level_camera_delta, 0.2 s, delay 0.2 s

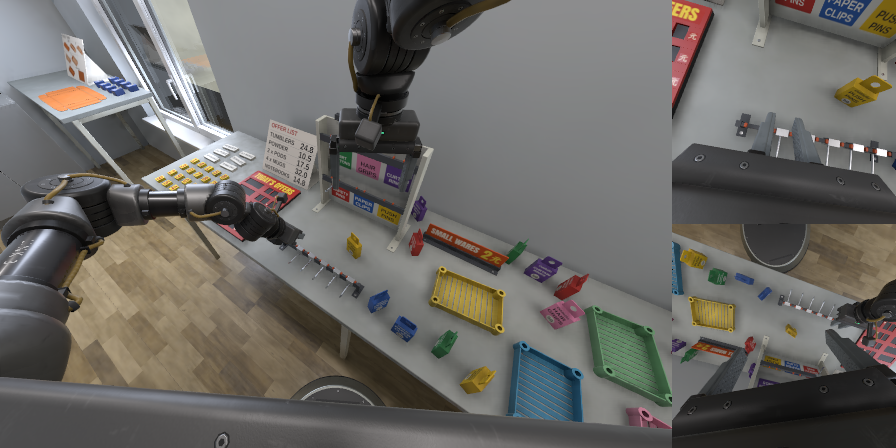R 61 259 325, 0 100 0, -100 0 6, 110. L -127 575 457, 33 82 48, 83 0 -56, 25. Base. Camera 692, 0 76 65, 100 0 0

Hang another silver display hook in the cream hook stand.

R500500500 L480552458500500501500 B500500500
